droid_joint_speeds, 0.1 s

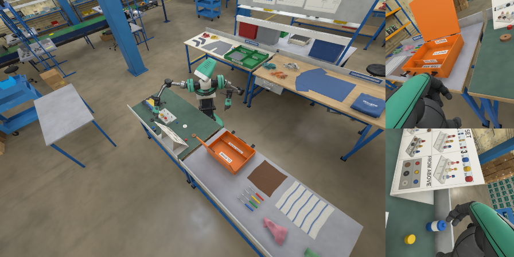R joints 53 109 -47 86 100 -47 -25, 437 -680 192, 2 -35 -94, 100 4 0, 58, tips 15 10 124, 24 83 125, 6 83 125, -10 40 66, -22 39 60. L joints 33 59 -4 136 63 -85 39, 450 203 183, 6 -19 -98, -98 19 -9, 23, tips 15 -21 124, 15 -73 125, 6 -43 74, -10 -40 66, -21 -39 60. Torso joints 196. Base. Camera 1903 -119 1656, -63 -6 -78, 5 99 -12

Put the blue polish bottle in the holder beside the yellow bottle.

[-0.01, -0.19, 0.11, -0.23, -0.02, -0.07, -0.34, 0.39, 0.000, 0.000, 0.000, 0.000, 0.000, 0.000, 0.000, 0.000, 0.000, 0.000, 0.000, 0.000, 0.000, 0.000, 0.000, 0.01, 0.00, -0.01, 0.00, 0.00, 0.00, 0.00, 0.77, 0.000, 0.000, 0.000, 0.000, 0.000, 0.000, 0.000, 0.000, 0.000, 0.000, 0.000, 0.000, 0.000, 0.000, 0.000, 0.000, 0.000, 0.000, 0.00]
